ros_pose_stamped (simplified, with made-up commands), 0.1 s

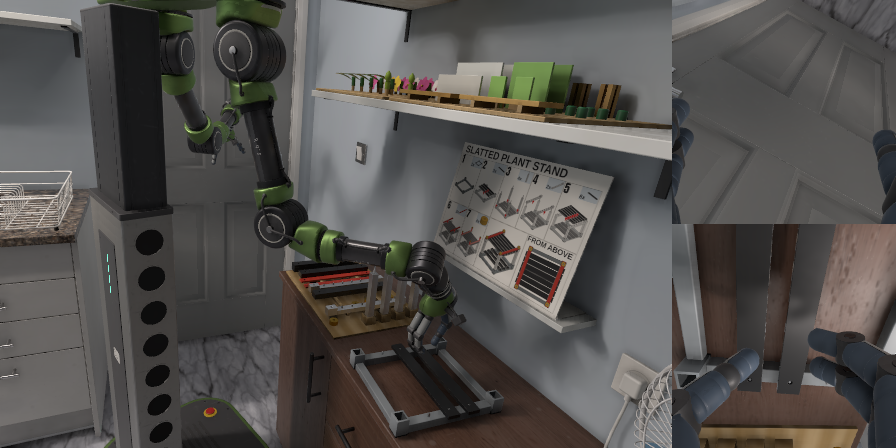R 343 -605 900, -1 8 -100, -98 18 2, 35, tips 0 -27 146, 12 25 146, -12 26 147. L 531 685 1111, 33 34 -88, -94 6 -33, 126, tips 0 75 145, 12 -74 147, -12 -74 147. Base. Camera -440 -1066 1471, 66 68 -32, 73 -67 8
right_pose: {position: {x: 0.3428, y: -0.6052, z: 0.8999}, orientation: {x: -0.640, y: 0.768, z: 0.033, w: 0.023}}
right_gripper: {position: 0.0355}
right_thumb: {thumb_x: 0.0000, thumb_y: -0.0269, thumb_z: 0.1455}
right_index: {index_x: 0.0115, index_y: 0.0254, index_z: 0.1465}
right_middle: {middle_x: -0.0115, middle_y: 0.0259, middle_z: 0.1468}
left_pose: {position: {x: 0.5314, y: 0.6854, z: 1.1108}, orientation: {x: -0.685, y: 0.686, z: 0.004, w: 0.247}}
left_gripper: {position: 0.1261}
left_thumb: {thumb_x: 0.0000, thumb_y: 0.0752, thumb_z: 0.1454}
left_index: {index_x: 0.0115, index_y: -0.0741, index_z: 0.1465}
left_middle: {middle_x: -0.0115, middle_y: -0.0741, middle_z: 0.1465}
base: {forward: 0.0000, left: 0.0000, turn_left: 0.000}

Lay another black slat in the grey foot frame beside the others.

right_pose: {position: {x: 0.3739, y: -0.5567, z: 0.9356}, orientation: {x: -0.695, y: 0.718, z: 0.035, w: 0.020}}
right_thumb: {thumb_x: 0.0000, thumb_y: -0.0268, thumb_z: 0.1456}
right_index: {index_x: 0.0115, index_y: 0.0255, index_z: 0.1464}
right_middle: {middle_x: -0.0115, middle_y: 0.0252, middle_z: 0.1467}
left_pose: {position: {x: 0.5315, y: 0.6855, z: 1.1107}, orientation: {x: -0.685, y: 0.686, z: 0.004, w: 0.248}}
base: {forward: -0.0001, left: 0.0000, turn_left: 0.000}
